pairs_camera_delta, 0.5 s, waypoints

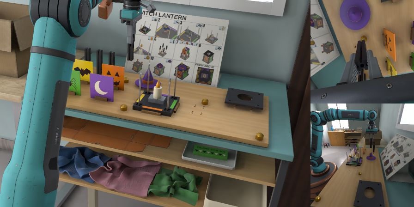R -95 -251 1418, -6 90 44, -27 41 -87, 19. Camera 607, 7 -90 -44

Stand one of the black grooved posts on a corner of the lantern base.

position x=+74 y=+3 z=-131 rotation rx=-0.3 ry=+0.1 rz=+0.0 grip=-19
